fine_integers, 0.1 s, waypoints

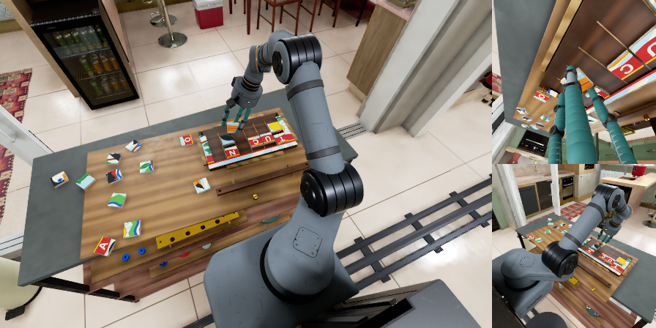R 633 -69 87, 11 32 -94, -29 -89 -34, 58. Base. Camera 6 140 766, 52 -22 -82, -39 -92 0
63299,-6946,8745,-27636,4405,-854,5803,0,0,0

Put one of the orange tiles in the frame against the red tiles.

63137,-13011,8134,-27783,1514,-499,5082,-5,8,0
